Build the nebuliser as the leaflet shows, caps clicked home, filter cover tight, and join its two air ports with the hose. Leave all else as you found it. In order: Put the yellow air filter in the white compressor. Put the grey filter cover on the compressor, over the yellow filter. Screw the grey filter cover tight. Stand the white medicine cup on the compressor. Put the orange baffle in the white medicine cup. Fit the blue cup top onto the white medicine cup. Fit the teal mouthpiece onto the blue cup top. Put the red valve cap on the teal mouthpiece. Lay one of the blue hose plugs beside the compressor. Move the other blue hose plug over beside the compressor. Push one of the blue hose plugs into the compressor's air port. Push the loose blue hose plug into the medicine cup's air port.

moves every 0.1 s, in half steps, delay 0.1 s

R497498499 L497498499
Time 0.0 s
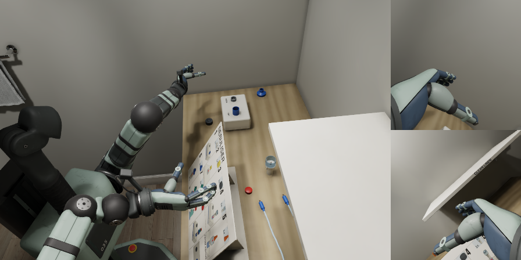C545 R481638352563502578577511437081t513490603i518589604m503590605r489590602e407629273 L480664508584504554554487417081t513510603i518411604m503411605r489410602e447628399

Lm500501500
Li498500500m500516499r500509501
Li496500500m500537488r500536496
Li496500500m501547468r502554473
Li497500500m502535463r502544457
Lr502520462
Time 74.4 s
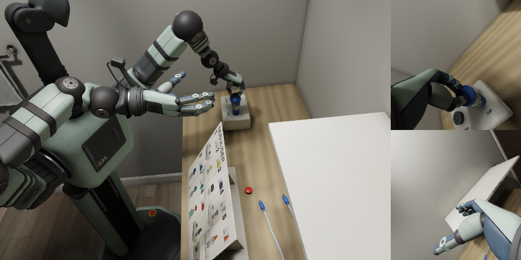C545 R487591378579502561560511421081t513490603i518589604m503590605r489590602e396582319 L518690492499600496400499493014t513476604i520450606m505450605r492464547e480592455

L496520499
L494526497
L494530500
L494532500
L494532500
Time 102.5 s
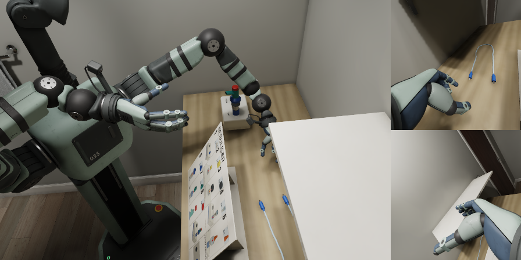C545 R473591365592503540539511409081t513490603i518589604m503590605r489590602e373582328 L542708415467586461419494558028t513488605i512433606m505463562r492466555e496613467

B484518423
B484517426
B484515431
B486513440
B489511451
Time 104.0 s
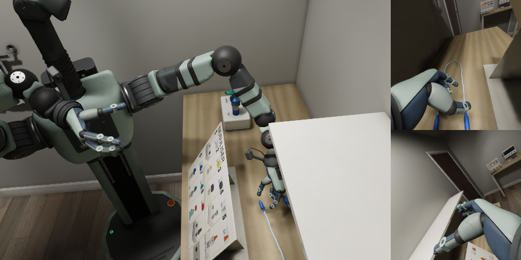C545 R448591352600503505504511401081t513490603i518589604m503590605r489590602e340582355 L530708374455586476444494583028t513488605i512433606m505463562r492466555e506613437

hold
L500510518500484500500t500499500i500502500
L505522538500466500500t500494499i501506499
L506530550500454500500t500499500i500502500
L508534555500448498500t500499500
L506538550500450498500i500499500
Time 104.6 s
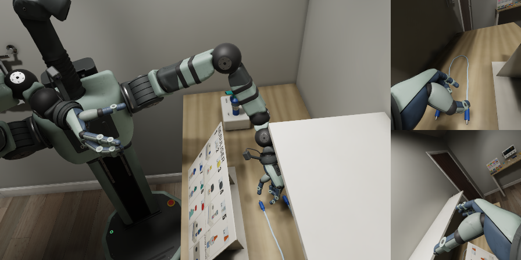C545 R448591352600503505504511401081t513490603i518589604m503590605r489590602e340582355 L532713382462586465426494567024t513486604i513436606m505463562r492466555e506613443

L504540540500454498500
L498542522500468500500
L493538503500484500500
L494524499500494500500
hold
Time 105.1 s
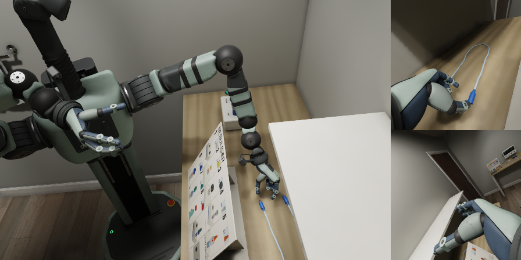C545 R448591352600503505504511401081t513490603i518589604m503590605r489590602e340582355 L533724387474586456410494542024t513486604i513436605m505463562r492466555e509619445

R495498503
hold
hold
hold
L496498497
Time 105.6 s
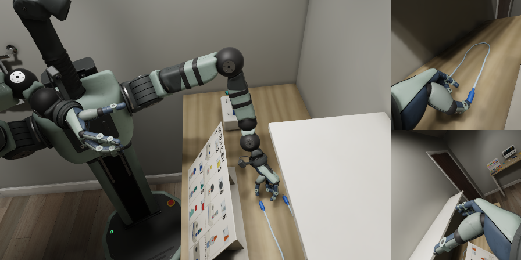C545 R448591352600502505504511401081t513490603i518589604m503590605r489590602e340582355 L533724388474586456409494542024t513486604i513436605m505463562r492466555e509619445

hold
hold
hold
L494510499
L491524494
L489528492
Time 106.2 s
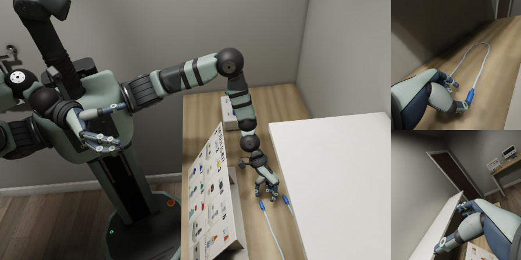C545 R448591352600503505504511401081t513490603i518589604m503590605r489590602e340582355 L532725387474586456409494542024t513486604i513436605m505463562r492466555e509620444

L490522490
L490518490
L490516490
L493514495
L496512499
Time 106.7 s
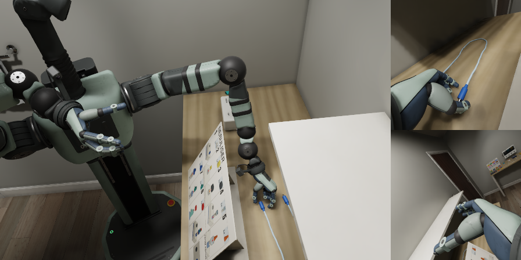C545 R448591352600503505504511401081t513490603i518589604m503590605r489590602e340582355 L530731384474586456409495542024t513486604i513436605m505463562r492466555e510626442

L496512501
hold
Li499498500
hold
Lt500498500i499499501
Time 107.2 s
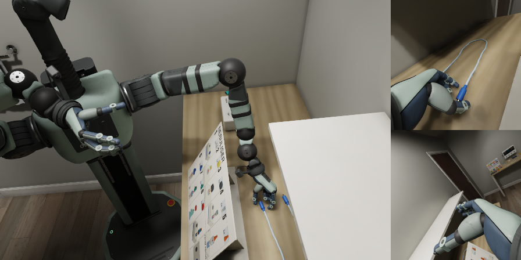C545 R448591352600502505504511401081t513490603i518589604m503590605r489590602e340582355 L531732384476586455409496542023t513486604i514437604m505463562r492466555e510627441

L495504503t500495500i499502501
L495498503i499503501
Lt500495500i499504500
Lt500496500i500505500
L493500505t500496500i500505500
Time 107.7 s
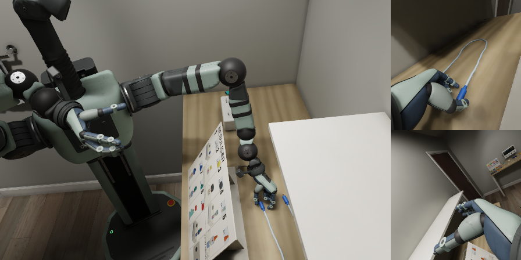C545 R448591352600503505504511401081t513490603i518589604m503590605r489590602e340582355 L531731383475586455409495542018t513482604i513439605m505463562r492466555e510627441

Lt500496500i500505500
L495500503502500500500t500496500i500506500
Lt500496500i500506500
Lt500496500i500506500
Lt499496500i500507500
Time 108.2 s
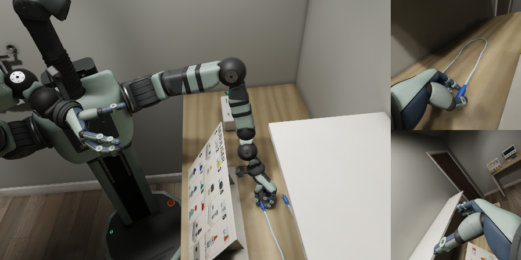C545 R448591352600502505504511401081t513490603i518589604m503590605r489590602e340582355 L530731384475586456409495542009t513476605i513445606m505463562r492466555e510626441

Lt500499500i500504499
Lt500495498i501508497m500500499r500500499
Lt501490497i502511496m500500497r500500497
Lt501488496
Lt501492498i501506498m500500497
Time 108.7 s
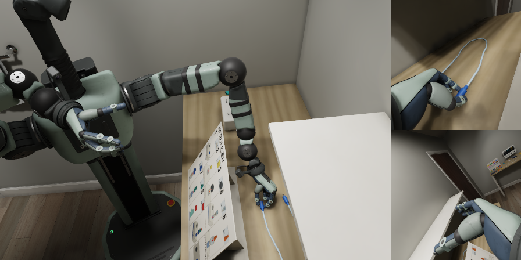C545 R448591352600503505504511401081t513490603i518589604m503590605r489590602e340582355 L530732384475586456409495542005t513474604i513450605m505463561r492466554e510626441

Lt500494498i500505498m500500497r500500498
Lt500496499i500504499r500500498
Lm500500498
Lr500499499
hold
L497492514506510501500t501495499
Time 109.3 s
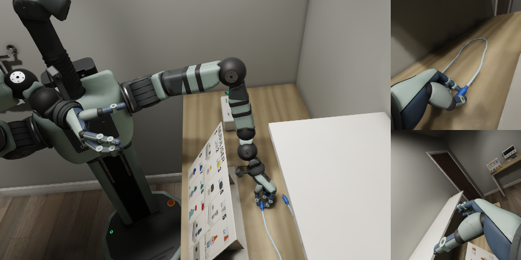C545 R448591352600503505504511401081t513490603i518589604m503590605r489590602e340582355 L530732384475586456409494542005t513474604i513449605m505463556r492466550e510626441

L497480536518524503500
L497476555528536503500
L497482565532540504500
L497488569534542505500
L494490570533542507500
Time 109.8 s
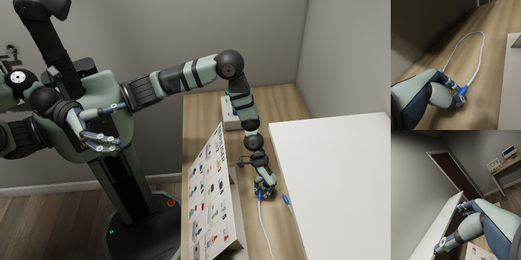C545 R448591352600502505504511401081t513490603i518589604m503590605r489590602e340582355 L530728396464592482423481561005t513474604i513449605m505463556r492465550e507616438

L490492573526532503500
L481494578516514501500
L474496580507498497500
L472496580501492496500
L472498580501488496500
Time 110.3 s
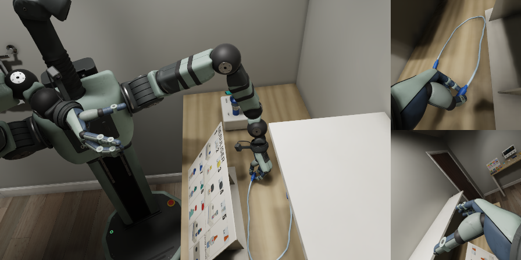C545 R448591352600503505504511401081t513490603i518589604m503590605r489590602e340582355 L527727414461592504435470569005t513474604i513449605m505463556r492465550e505611439

L472498578501488496500
L468498577499488494500
L463498574500488492500
L455500573500488490500
L446502567498488487500e502508543
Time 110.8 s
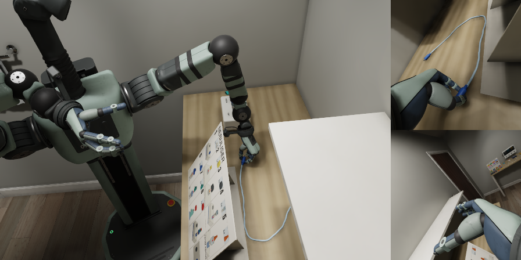C545 R448591352600503505504511401081t513490603i518589604m503590605r489590602e340582355 L518727437467594499425474561005t513474604i513449605m505463556r492465550e505610449

L441502564499488485500
L441502564499488484500
L441502564500488482500
L441504562497488483500
L446510557499488485500
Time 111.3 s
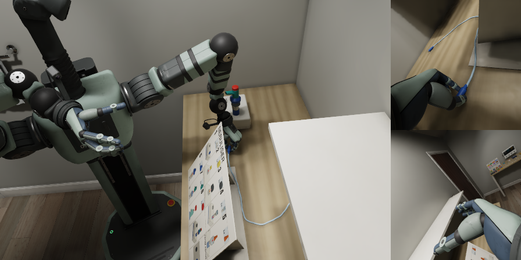C545 R448591352600503505504511401081t513490603i518589604m503590605r489590602e340582355 L504728453481598495416486552005t513474604i513449605m505463556r492465550e506618462

L456516546498490487500
L471516531500494492500
L487508514
hold
hold
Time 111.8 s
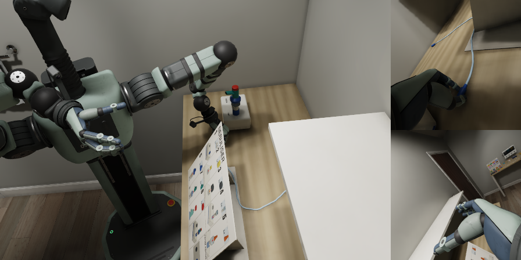C545 R448591352600503505504511401081t513490603i518589604m503590605r489590602e340582355 L497731462488599494412493547005t514473604i513449605m505463556r492465550e507628471

L496498499
hold
hold
hold
hold
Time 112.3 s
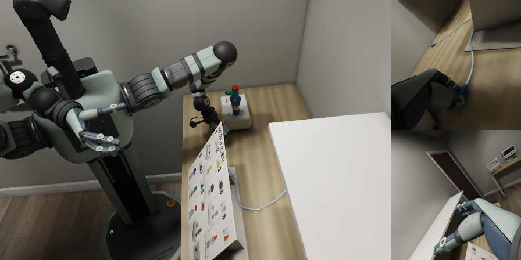C545 R448591352600503505504511401081t513490603i518589604m503590605r489590602e340582355 L496731461488599494412492547005t514473604i513449605m505463556r492465550e507628471

hold
hold
hold
Lt499496499
hold
hold
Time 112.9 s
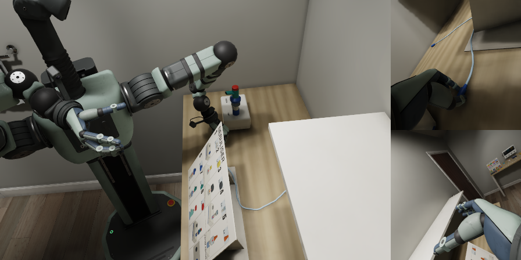C545 R448591352600503505504511401081t513490603i518589604m503590605r489590602e340582355 L496731461488599494412492547005t513473604i513449605m505463556r492465550e507628471

hold
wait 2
Lt500498499i501502499
Lt500499500i500501500
Lt500501500i500499500
hold
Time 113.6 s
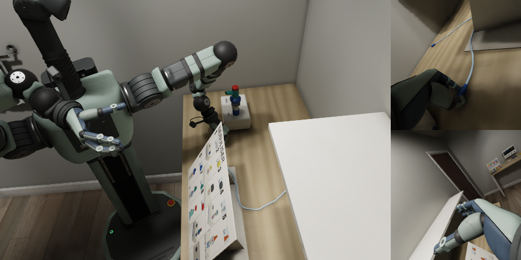C545 R448591352600503505504511401081t513490603i518589604m503590605r489590602e340582355 L496731461488599494412492547006t513474604i513448606m505463556r492465550e507628471

Lt500501500i500499500
Lt500501500i500499500
Lt500505500i500495500
Lt499510500i499490500m500500502r500501502
Lt499511500i499488500m500499503r500501504
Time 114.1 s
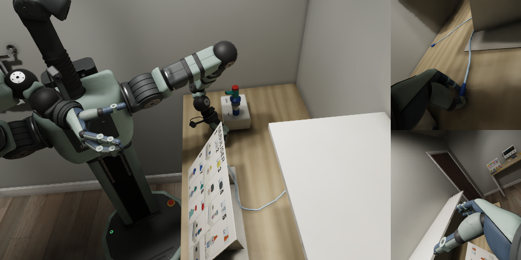C545 R448591352600503505504511401081t513490603i518589604m503590605r489590602e340582355 L496731461488599494412492547011t513478604i513444606m505463556r492465550e507628471

Lt500507500i500492500
Lt500503500i500497500m500501504r500500503
hold
hold
Lm500500501
hold
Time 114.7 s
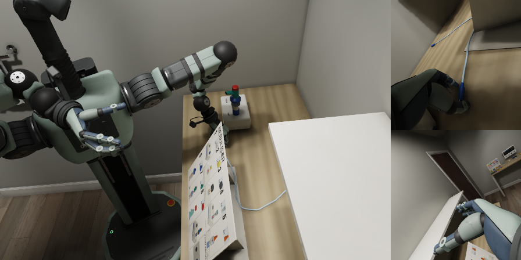C545 R448591352600503505504511401081t513490603i518589604m503590605r489590602e340582355 L496731461488599494412492547024t513486604i512435606m505464562r492466555e507628471

hold
L505486497501502496500
L521458488504508493500
L542450472511518484500
L567476448519530475500
L587504434522536470500
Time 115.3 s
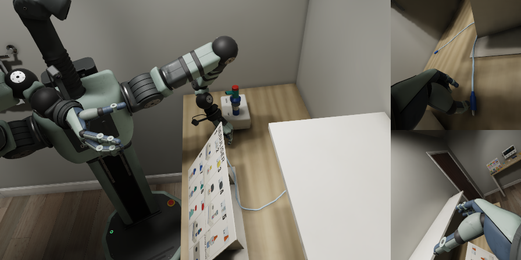C545 R448591352600502505504511401081t513490603i518589604m503590605r489590602e340582355 L505724456499600502418498557024t513486604i512435606m505463562r492466555e506618463

L597512432520532471500e498474471
L605506433515524474500e497478473
L608496438508514481500e496478471
L608488440503506486500e496480471
L608484440498502489500
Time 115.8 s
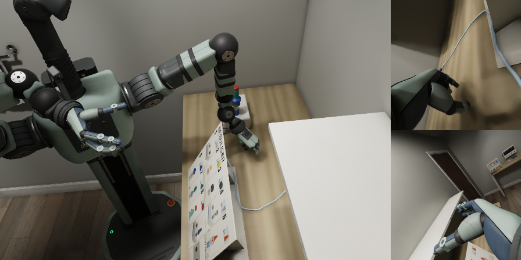C545 R448591352600503505504511401081t513490603i518589604m503590605r489590602e340582355 L531726440519598512430505572024t513486604i512435606m505463562r492466555e506613457

L610480440498502491500
L609480442501504494500
L610480438505510495500
L607482435509518496500
L604484437513524496500
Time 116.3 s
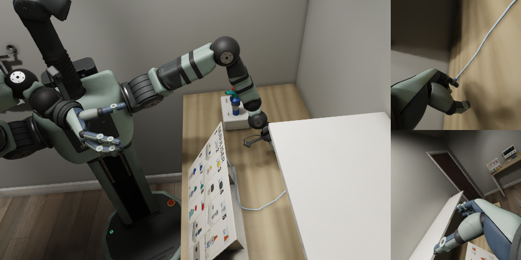C545 R448591352600503505504511401081t513490603i518589604m503590605r489590602e340582355 L563721422526596512437507577024t513486604i512435606m505463562r492466555e507614449

L600490440515528497500
L583500453513524496500
L558516475509514498500
L533520490504508499500
L512510500
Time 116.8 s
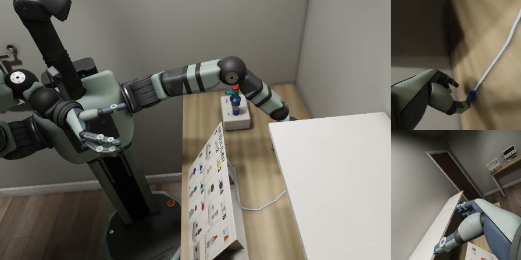C545 R448591352600503505504511401081t513490603i518589604m503590605r489590602e340582355 L582723412529594517450500587024t513486604i512435606m505463562r492466555e510625441

hold
hold
hold
L498498500
L498500502
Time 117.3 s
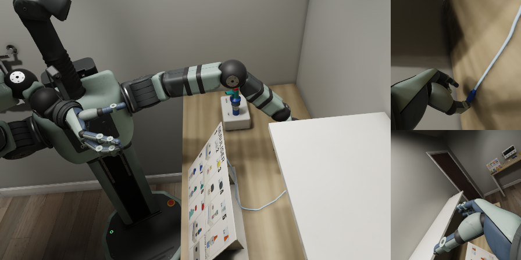C545 R448591352600502505504511401081t513490603i518589604m503590605r489590602e339582355 L583723412530594517451500587024t513486604i512435606m505463562r492466555e511628441

L501510506500496500500
L504524511500494500500
L506528509
L507524507500498498500
L507520505
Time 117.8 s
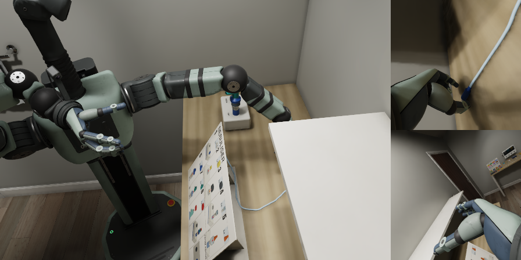C545 R448591352600503505504511401081t513490603i518589604m503590605r489590602e339582355 L585729414529594518449499586024t513486604i512435606m505463562r492466555e511634440

L505518505
L501516504498500500500
L498512502
L497512505
Li501499500
